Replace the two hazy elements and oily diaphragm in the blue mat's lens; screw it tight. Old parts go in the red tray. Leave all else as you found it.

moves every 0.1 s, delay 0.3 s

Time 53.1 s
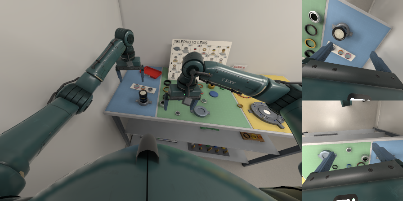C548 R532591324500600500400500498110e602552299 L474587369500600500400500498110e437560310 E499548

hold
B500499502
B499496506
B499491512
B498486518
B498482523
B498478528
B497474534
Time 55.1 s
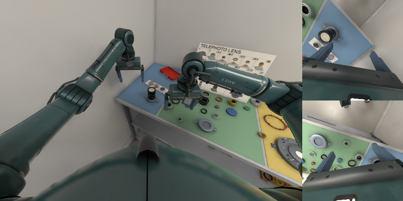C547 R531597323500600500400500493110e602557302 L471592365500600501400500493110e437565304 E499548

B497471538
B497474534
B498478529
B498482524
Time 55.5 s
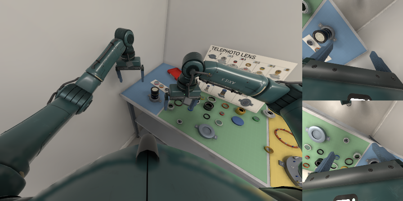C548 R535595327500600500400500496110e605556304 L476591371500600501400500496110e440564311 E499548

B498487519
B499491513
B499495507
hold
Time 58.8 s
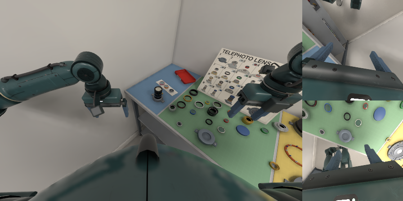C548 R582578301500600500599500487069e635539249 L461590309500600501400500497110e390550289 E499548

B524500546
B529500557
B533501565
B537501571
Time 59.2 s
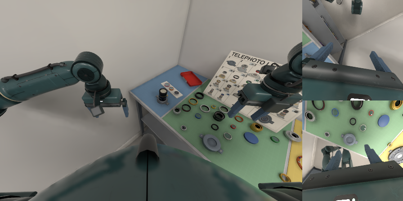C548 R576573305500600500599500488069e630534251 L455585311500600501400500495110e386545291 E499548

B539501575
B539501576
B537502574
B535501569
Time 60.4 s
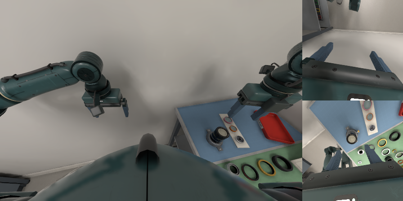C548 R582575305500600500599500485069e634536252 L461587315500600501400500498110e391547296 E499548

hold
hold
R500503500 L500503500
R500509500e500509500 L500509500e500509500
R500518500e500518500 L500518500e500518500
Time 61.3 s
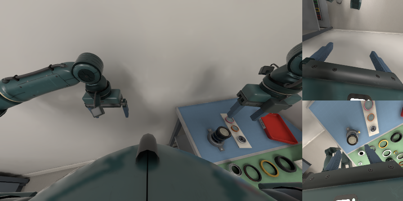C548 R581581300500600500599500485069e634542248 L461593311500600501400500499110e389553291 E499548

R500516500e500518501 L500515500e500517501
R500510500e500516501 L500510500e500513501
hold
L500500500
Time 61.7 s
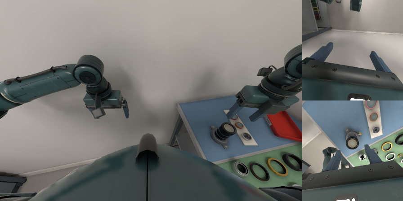C548 R580579298500600500599500486069e632539246 L459591308500600501400500498110e388550288 E499548

hold
hold
R500501500
E493500
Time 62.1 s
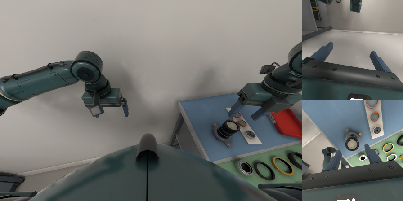C548 R582576299500600500599500485069e634537247 L461588309500600501400500498110e390548290 E499548

E471500
E439499
E405499
E379498
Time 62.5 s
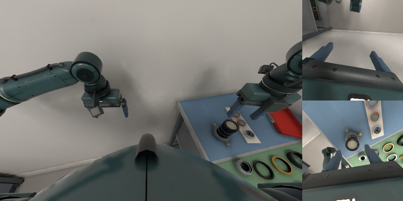C548 R581576300500600500599500486069e634537248 L461588309500600501400500498110e390548289 E498548

E364498
E364498
E378498
E405499
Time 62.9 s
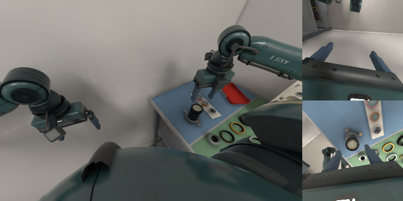C547 R554573323500600500598500520069e621534292 L437585291500600501407500464110e377545249 E475548

E441499
hold
hold
hold
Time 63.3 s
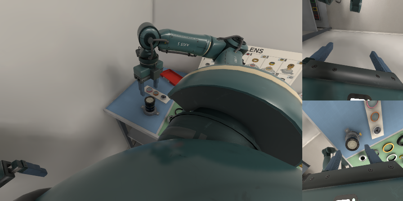C547 R501577335500600500574500568069e574538343 L417589247499600500439500421110e387549180 E446547

hold
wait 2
R501506499500522500500
R501512498500544500500
R501515497500553499500
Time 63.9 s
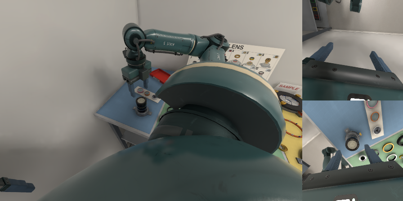C547 R487576336500600500567500574069e559537350 L411588241499600500446500416110e388548171 E442547

R501516497500554499500
R501514498501554500500
R501511499501550500500
R501506499500532500500
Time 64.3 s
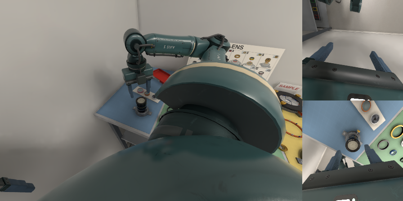C547 R487580335500600500595500532069e560538350 L411588241499600500446500416110e388548171 E442547

R500502500500512500500
hold
hold
R500508500
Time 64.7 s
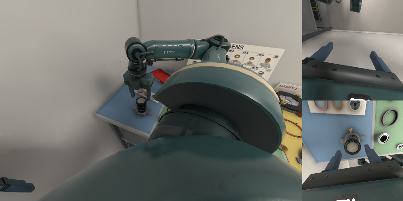C547 R487585335500600500594500466069e561538350 L411588241499600500446500416110e388548171 E442547

R500516500
R500515500
R500509500
hold
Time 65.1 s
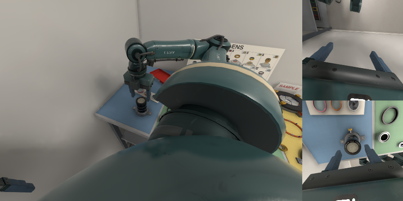C547 R487586335500600500593500464069e561538350 L411588241499600500446500416110e388548171 E442547

R500501500500500500460
R500500500500500500460
R500500500500500500460
R500500500500500500460
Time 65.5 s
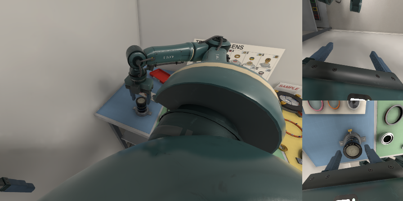C547 R487591335500600500593500465069e561538350 L411588241499600500446500416110e388548171 E442547

R500500500500496500490
R500500500500477500490
R500500500499456501490
R500500500499445501500
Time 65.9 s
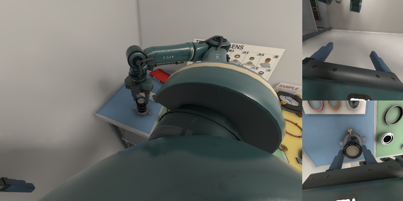C547 R487591335500600500593500464053e561538350 L411588241499600500446500416110e388548171 E442547

R500500500500443500500
R500500500500443500500
R500500500500443501500
R500500500499444501500
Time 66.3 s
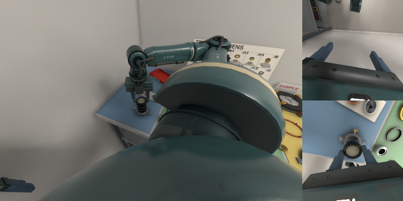C547 R487591335500600500599500517053e561538349 L411588241499600500446500416110e388548171 E442547

R500500500499444500500
R500500500499444500500
R500500500499444500500
R500500500499444500500
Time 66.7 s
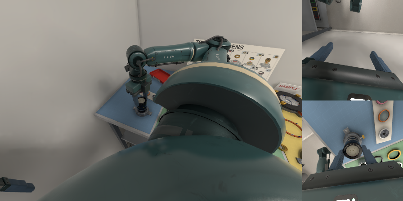C547 R487591335500600500553500585053e561538350 L411588241499600500446500416110e388548171 E442547

R500500500499443500500
R500500500499443500500
R500500500499444500500
R500500500499443500500
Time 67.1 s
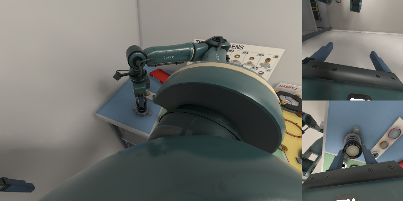C547 R487591335500600501474499597053e561539350 L411588241499600500446500416110e388548172 E442547

R500500500499443499500
R500500500499443499500
R500500500499444499500
R500500500499444499500
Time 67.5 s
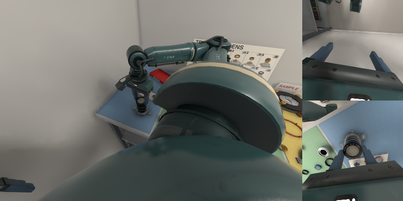C547 R487591335499600501411499545053e561538349 L411588241499600500446500416110e388548172 E442547

R500500500500444499500
R500500500500443500500
R500500500500443500500
R500500500500444500500
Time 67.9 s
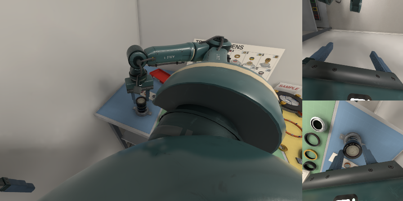C547 R487591335499600500407499464053e562538349 L411588241499600500446500416110e388548171 E442547

R500500500500448500500
R500500500500467500500
R500500500500487500500
hold
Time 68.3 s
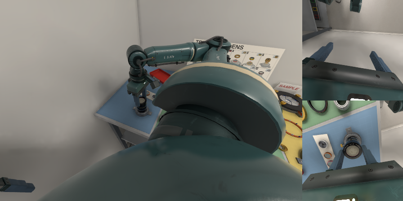C547 R487591335500600499464499407053e561539349 L411588241499600500446500416110e388548171 E442547

hold
R500500500501524500510
R500500500501547500508
R500500500500556500500
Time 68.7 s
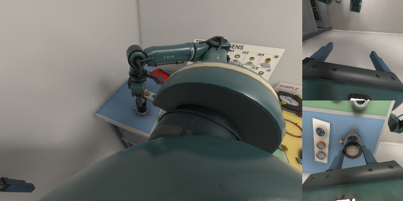C547 R487591335500600499493499400053e561539349 L411588241499600500446500416110e388548171 E442547

R500500500500557500500
R500500500500557500500
R500500500500556500500
R500500500500557500500
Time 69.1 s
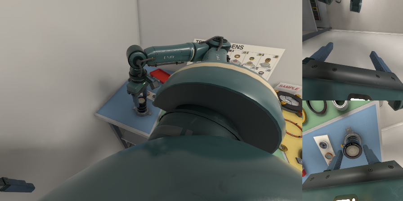C547 R487591335500600500442500418061e561539349 L411588241499600500446500416110e388548171 E442547

R500500500500557500500
R500500500500557500500
R500500500500557500500
R500500500500557499500
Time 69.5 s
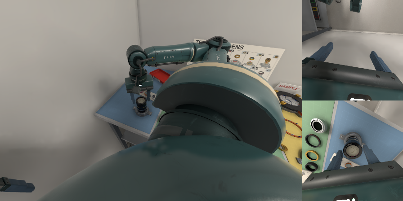C547 R487591335500600500401500488061e561539349 L411588241499600500446500416110e388548171 E442547

R500500500500557499500
R500500500501557500500
R500500500501557500500
R500500500500557500500
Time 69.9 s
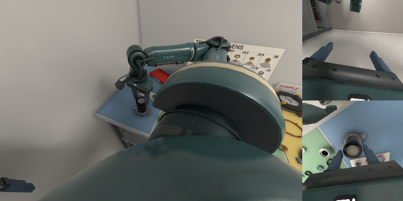C547 R487591335500600500425500567061e561539349 L411588241499600500446500416110e388548171 E442547

R500500500500557500500
R500500500501557500500
R500500500501556500500
R500500500500556500500
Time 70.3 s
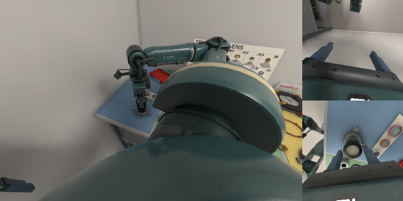C547 R487591335500600500500500600061e561539350 L411588241499600500446500416110e388548171 E442547

R500500500500553500460
R500500500500532500460
R500500500500505500460
R500500500500476500490
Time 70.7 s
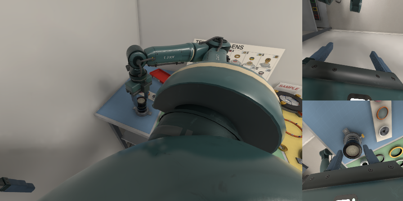C547 R487591335500600500575500567061e561539349 L411588241499600500446500416110e388548171 E442547

R500500500500455500490
R500500500500445500490
R500500500499443500500
R500500500499443500500
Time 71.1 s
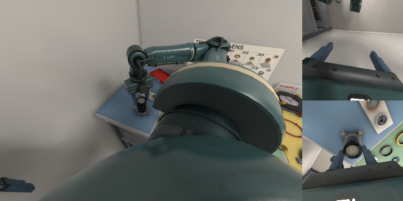C547 R487591335500600500583500556053e561539349 L411588241499600500446500416110e388548171 E442547

R500500500500443500500
R500500500499444500500
R500500500499444500500
R500500500499444500500
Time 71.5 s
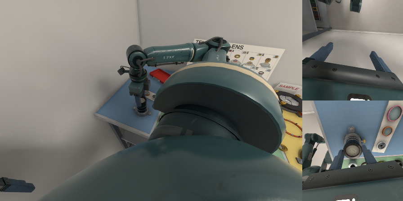C547 R487591335500600500515500599053e561539350 L411588241499600500446500416110e388548171 E442547

R500500500499444500500
R500500500499443500500
R500500500499443500500
R500500500499443500500
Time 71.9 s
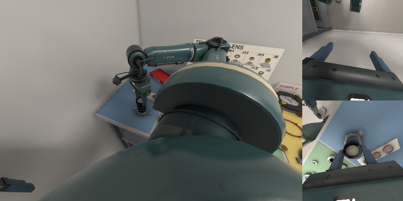C547 R487591335500600500437500578053e561539350 L411588241499600500446500416110e388548171 E442547

R500500500500443500500
R500500500500444500500
R500500500500444499500
R500500500500444499500
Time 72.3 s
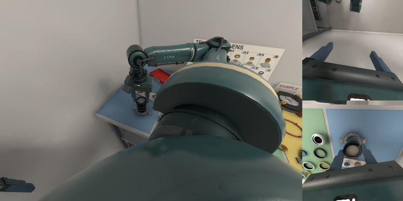C547 R487591335499600500400499505053e561539349 L411588241499600500446500416110e388548171 E442547

R500500500500444500500
R500500500500443500500
R500500500500447500500
R500500500500466500500
